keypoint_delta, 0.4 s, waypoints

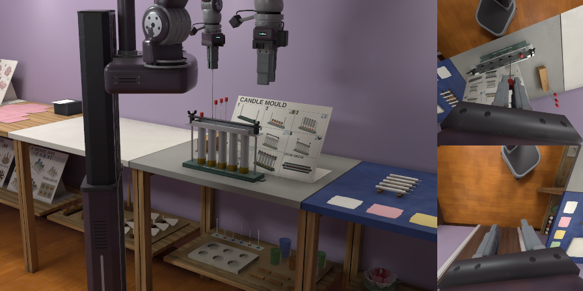R 117 180 1289, 0 100 0, 34 0 94, 47. L -19 237 2023, 2 100 1, -43 0 90, 12. Base. Camera 649, 0 26 97, 100 -1 0

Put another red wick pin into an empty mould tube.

R500500501 L501636501505501488494501510 B500500500
